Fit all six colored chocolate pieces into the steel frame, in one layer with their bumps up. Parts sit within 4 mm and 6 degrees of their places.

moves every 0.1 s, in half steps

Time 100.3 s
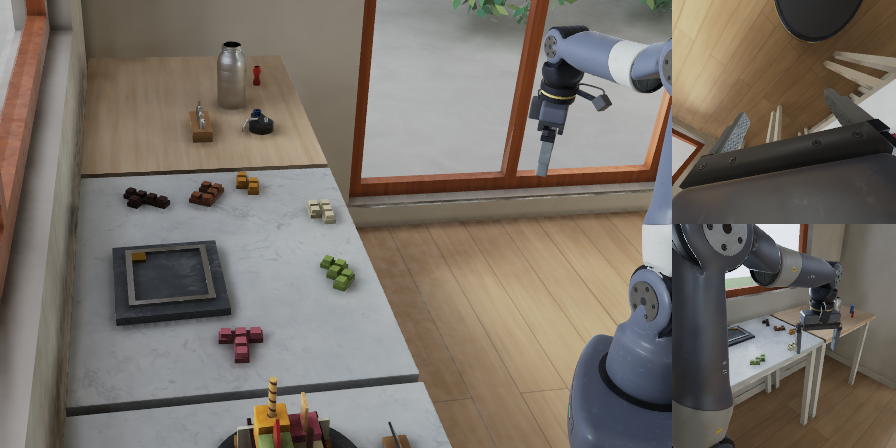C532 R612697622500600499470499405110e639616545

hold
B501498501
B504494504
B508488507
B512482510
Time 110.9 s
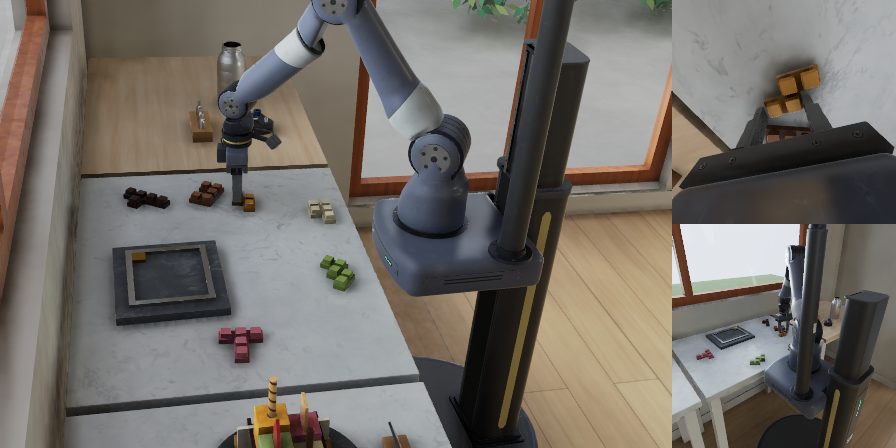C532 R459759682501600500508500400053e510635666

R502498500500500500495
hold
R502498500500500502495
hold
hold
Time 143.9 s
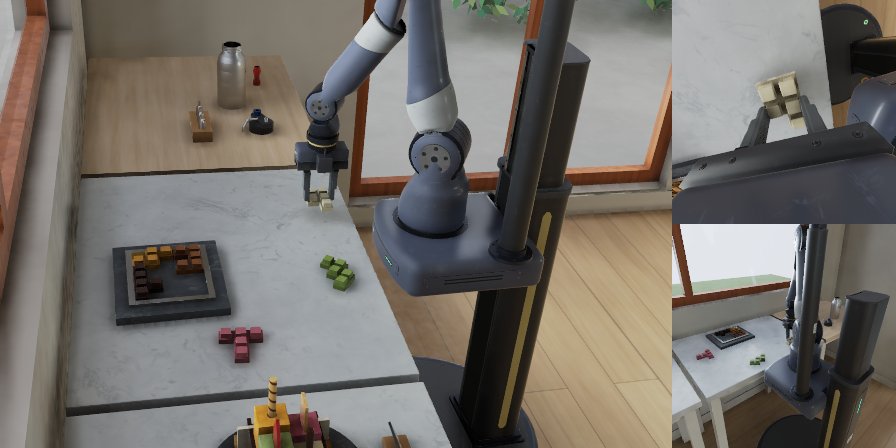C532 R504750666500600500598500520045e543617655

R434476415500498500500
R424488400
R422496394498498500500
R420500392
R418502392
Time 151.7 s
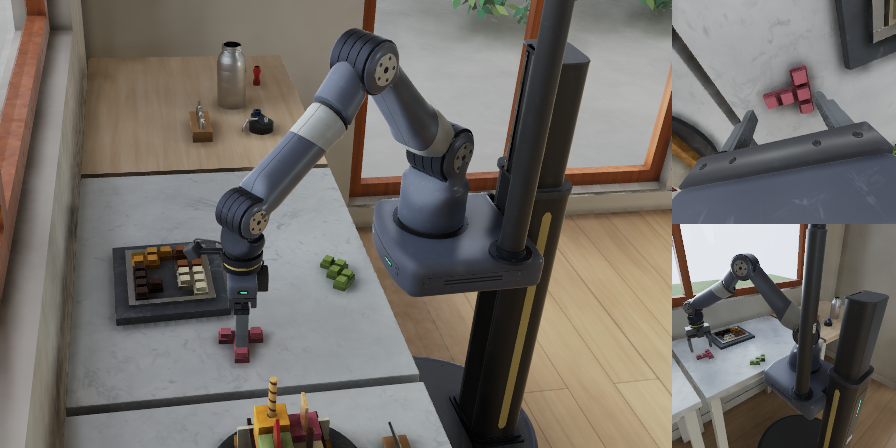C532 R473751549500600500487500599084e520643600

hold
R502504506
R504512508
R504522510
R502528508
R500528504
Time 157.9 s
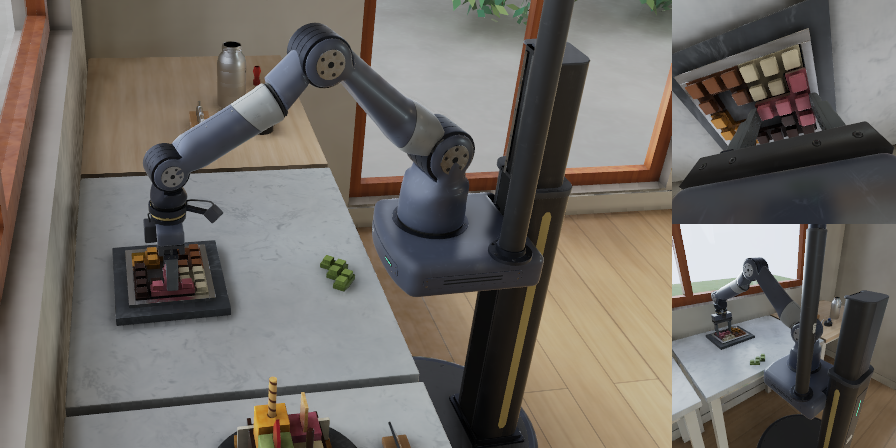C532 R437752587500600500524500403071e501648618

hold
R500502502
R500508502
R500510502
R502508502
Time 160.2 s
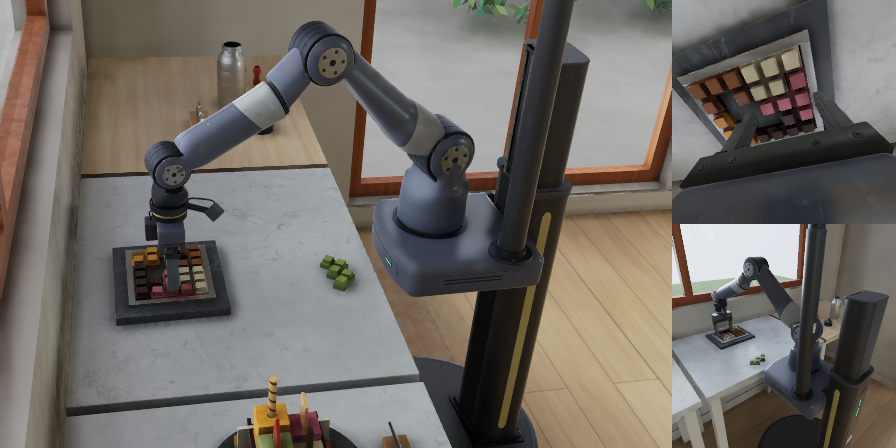C532 R437750587500600500523500403082e502647618

R552476517500512500500
R581486526500520500500
R603494534500524500500
R615498540500526500500
R617498540500528500500
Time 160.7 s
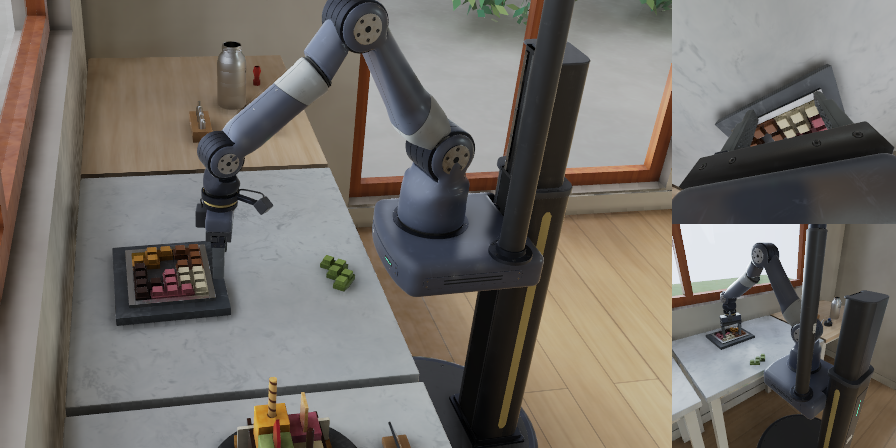C532 R462748595499600500502500400082e516633623

R617500540500528498500
R617500538500526498500
R617500540500528498500
R617498540500528500500
R615500538500526500500
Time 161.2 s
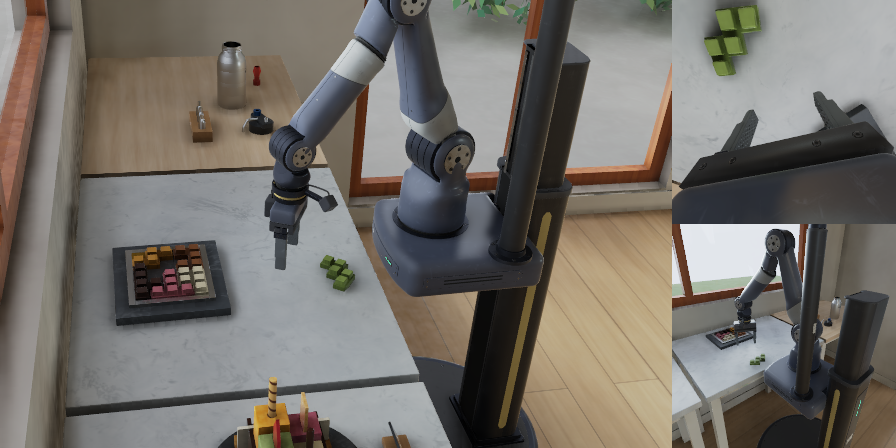C532 R494748605499600500476500403082e535621631

R613502538500526498500
R599504534500524498500
R583508528500520498500
R554512519500512498500
R532512511500508500500
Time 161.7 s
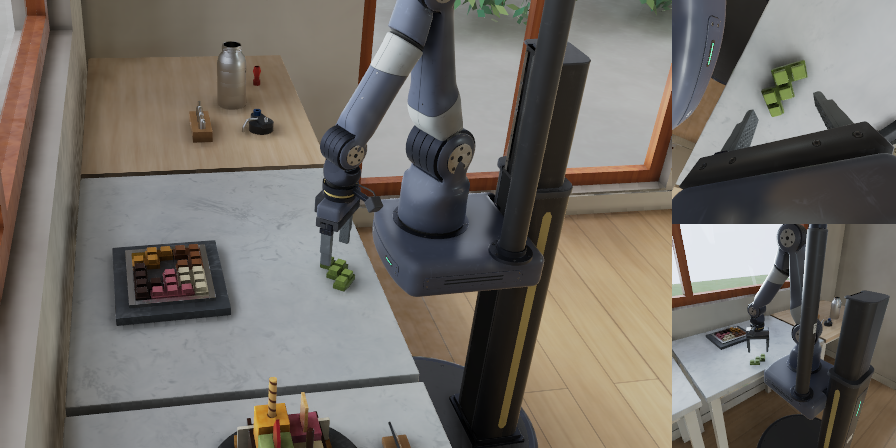C532 R515750612500600500459500409082e547616636

hold
R504502502
R500502500
hold
hold
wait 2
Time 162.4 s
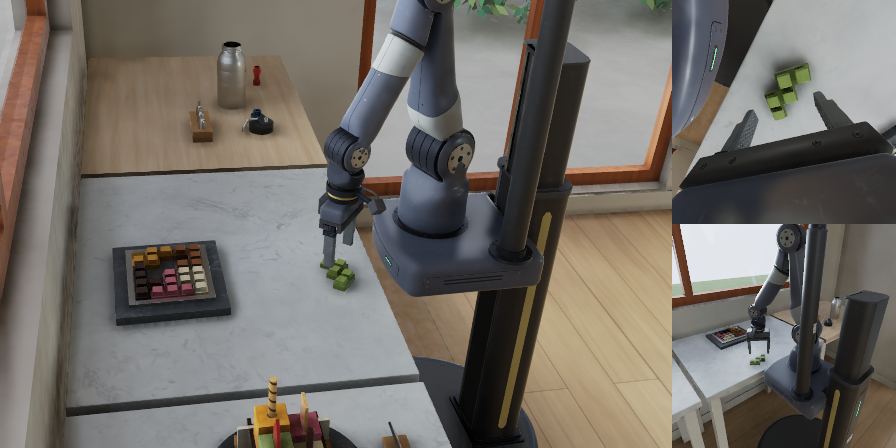C532 R516751613500600500458500409082e547617636

hold
hold
R498500500
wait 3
R500500502
hold
hold
R502504504500500500475
R502510508
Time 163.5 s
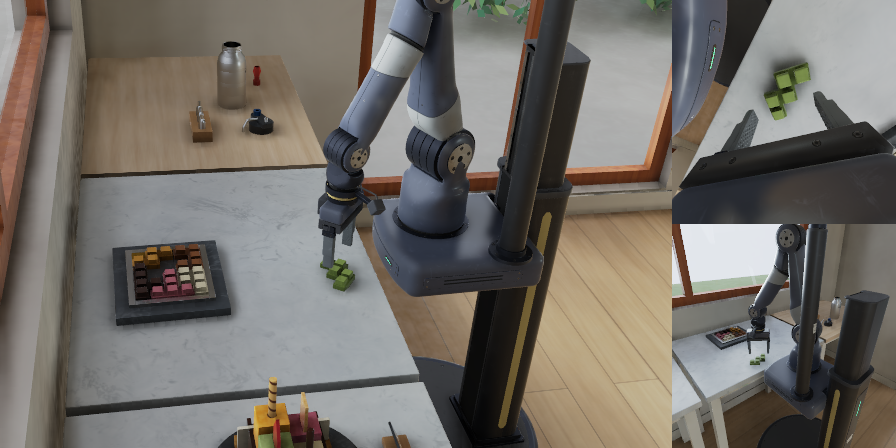C532 R516751613500600500458500409082e547617635

R502520508
R500526506
R500528504
R500524502
R500514502
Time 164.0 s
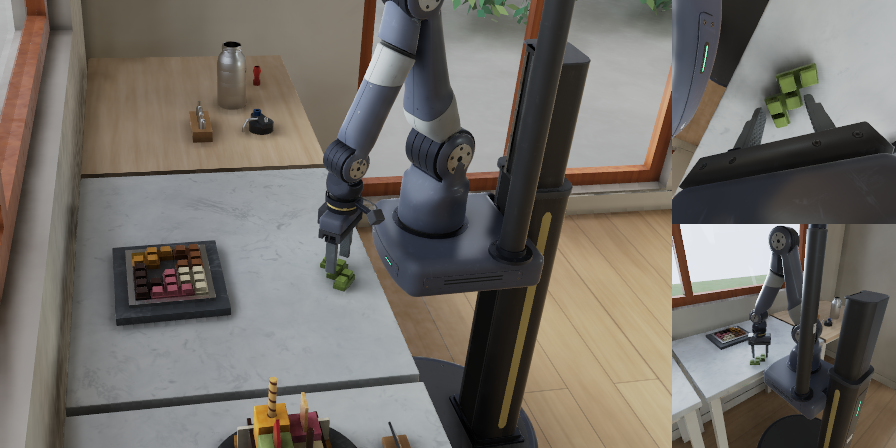C532 R516757614500600500458500409057e540619631

R500506502
R500502502498498500500
hold
R500500500500500500500
hold
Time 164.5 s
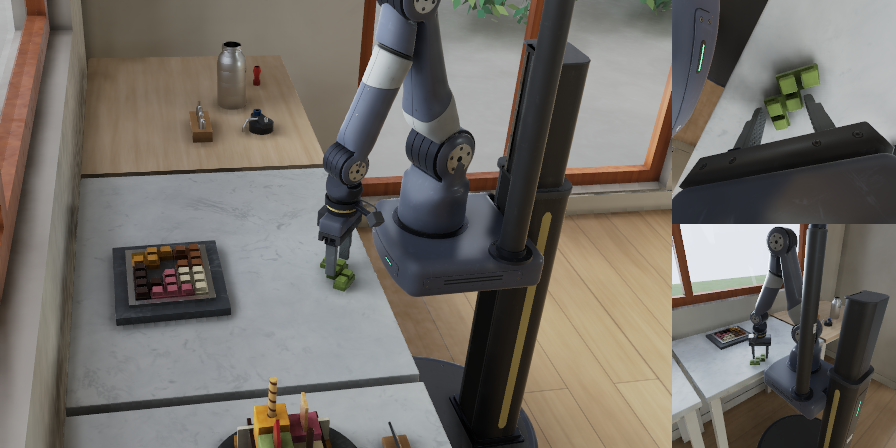C532 R516758614500600500459500409057e539620630

hold
R500498502500500500495
hold
R500500502500500500495
R502500500500500500495
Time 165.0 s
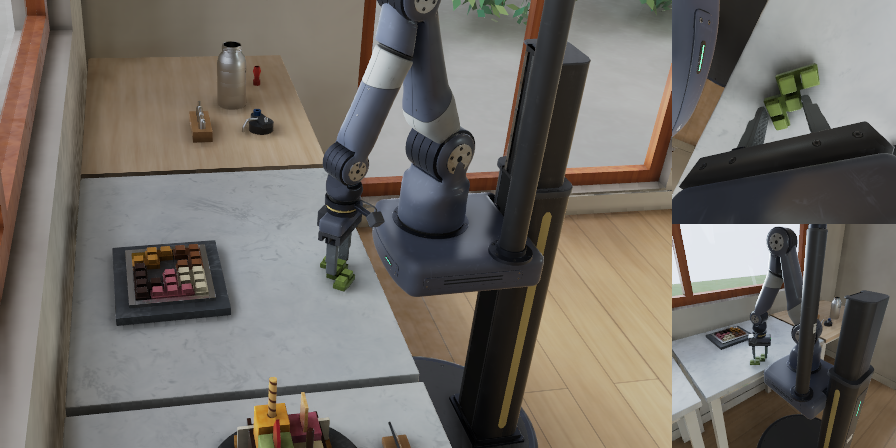C532 R516758614500600500459500409050e539620630

R502500500500500500495
R500500502500500500495
hold
hold
R500498500500500500495
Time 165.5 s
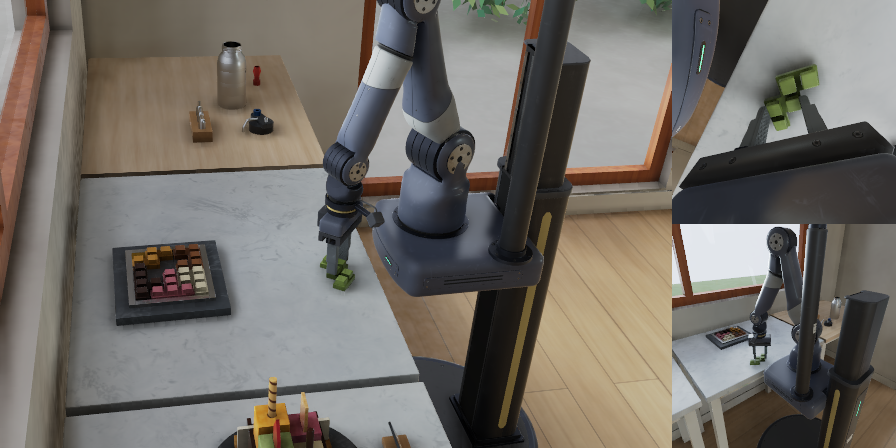C532 R516758614500600500459500409045e539620630

R500492500
R500484502
R500470502
R494456500500496500500
R470452497500478500500
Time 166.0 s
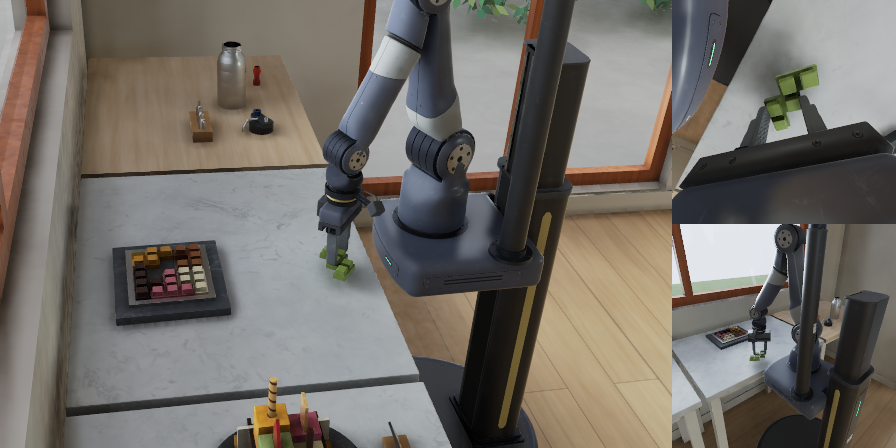C532 R515751614500600500462500407045e545617635

R442456491500456500500
R408470486500432500500
R382484483500414500500
R370494481502404500500
R370498479502402500500
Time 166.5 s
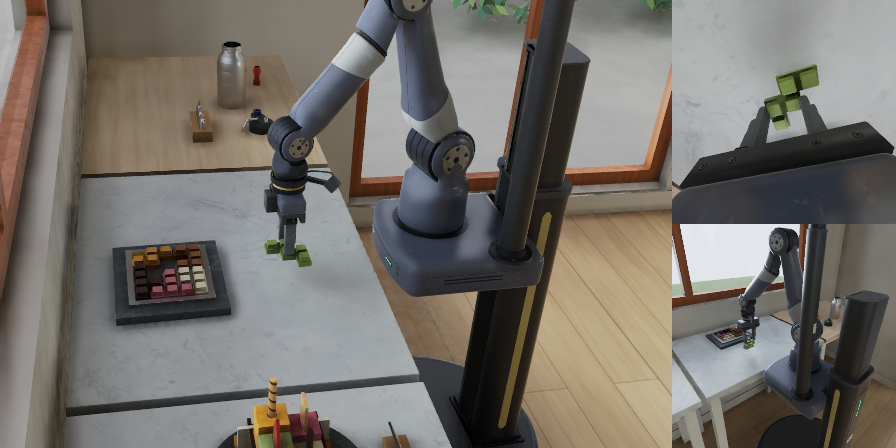C532 R487745609501600500533500406045e536620634

R368498479500400502500
R366498479500400502500
R368498479500400502500
R368500479500400502500
R372498481500404502500
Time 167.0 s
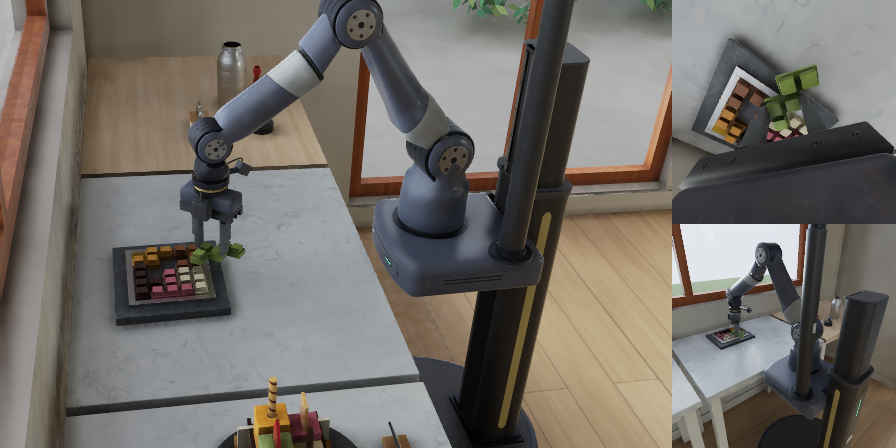C532 R451746603501600500595499470045e514633628

R380498481500408502500
R402500484500424502500
R428502488500444502500
R458508493500466502500
R482516498500484502500
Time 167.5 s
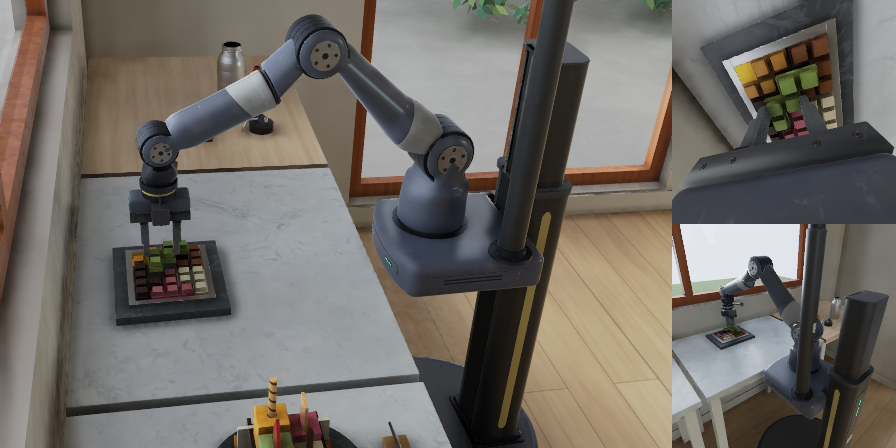C532 R430747599500600500597500523045e500646625

R496518500
R500518500
R502512500
hold
R502500502
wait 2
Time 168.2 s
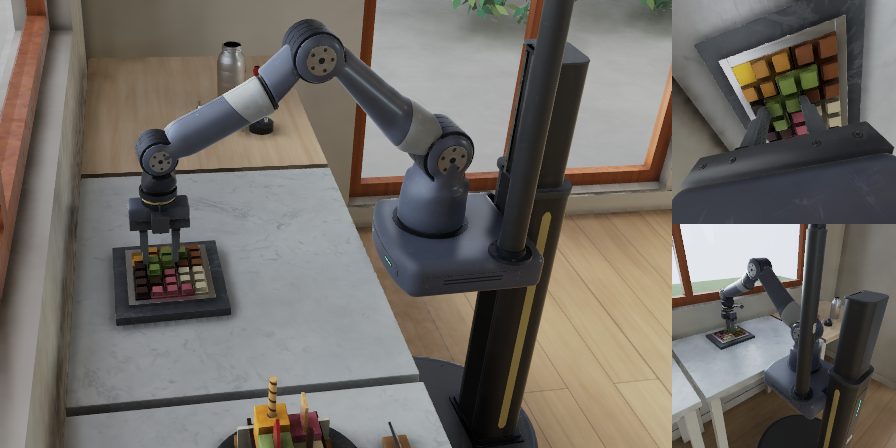C532 R430751599500600500597500524045e498648624

hold
hold
hold
R502496502
hold
hold
hold
R502498500
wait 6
R502498502
hold
R502500502
R502502502
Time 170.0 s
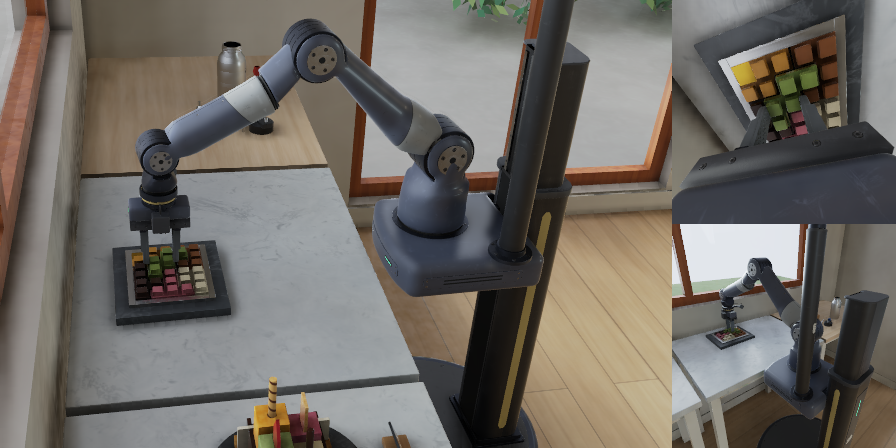C532 R430751599500600500597500524045e498648624

R502504502
R502506502
R502506502
R502504502
hold
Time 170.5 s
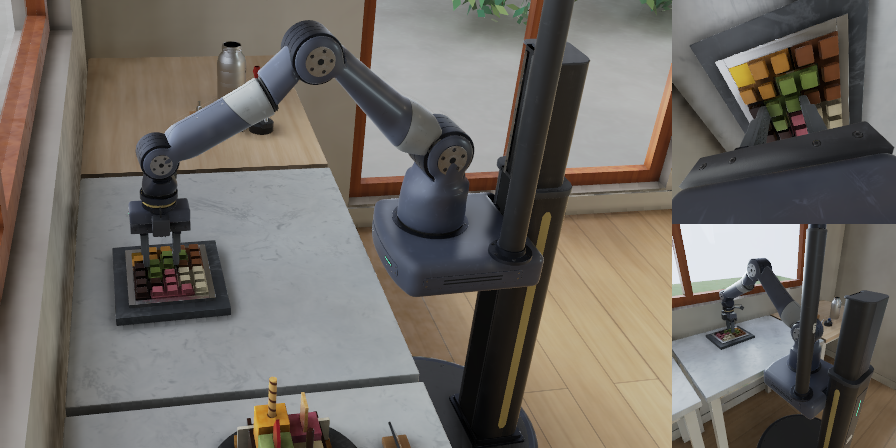C532 R430753599500600500597500524045e498649624

R502500502
hold
hold
R502498502500500500510
hold
hold
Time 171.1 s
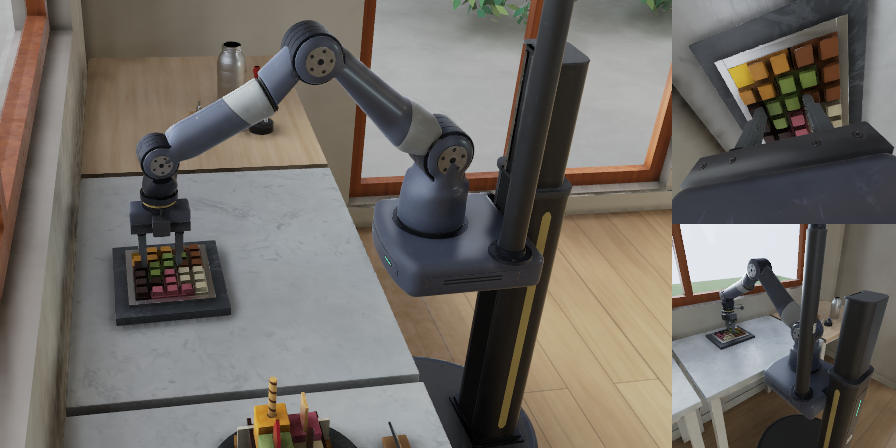C532 R430753599500600500597500524055e498649624

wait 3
R502492500500500500521
R502482500
R502460502
R502438502
R502422502
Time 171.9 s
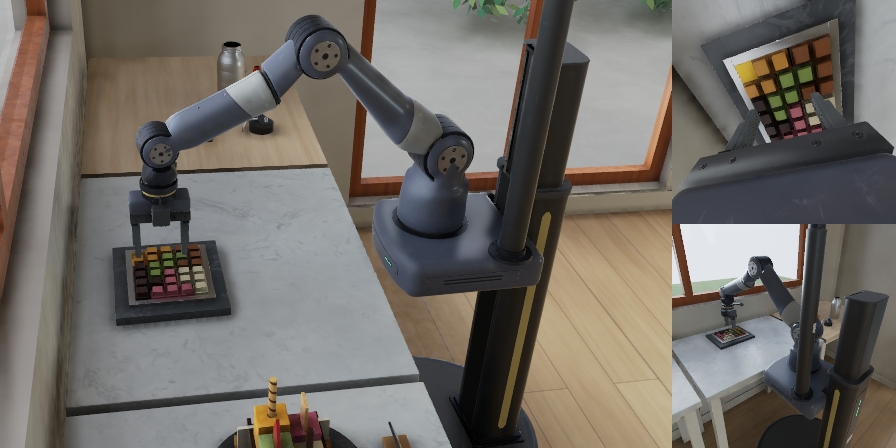C532 R430745599500600500597500524076e500646625

R502420502
R500420502
R502430502
R502452502
R502474500
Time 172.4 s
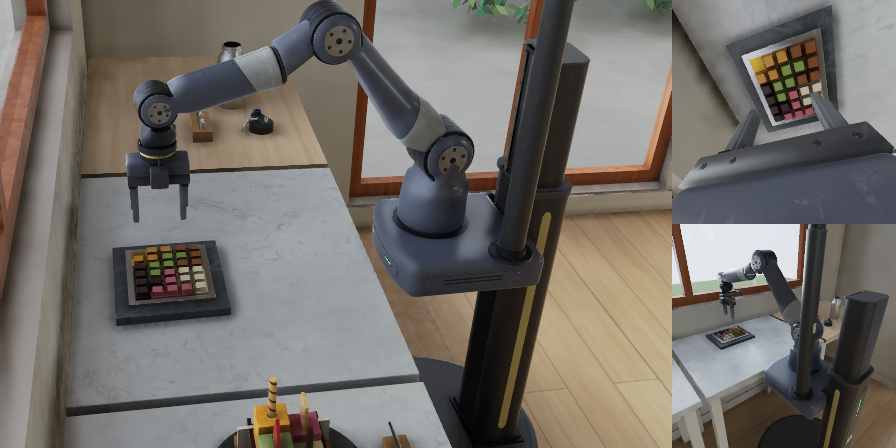C532 R430727599500600500597500524076e505640627

hold
R502496502
hold
hold
hold
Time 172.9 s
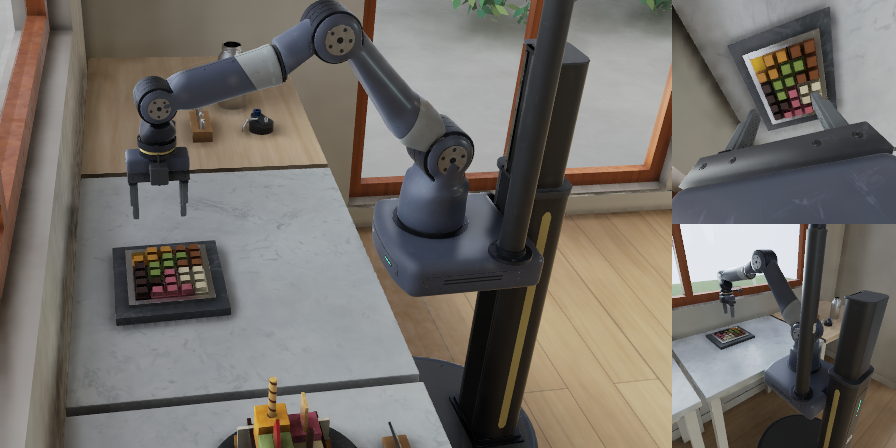C532 R430726599500600500597500524076e506640627

hold
hold
hold
hold
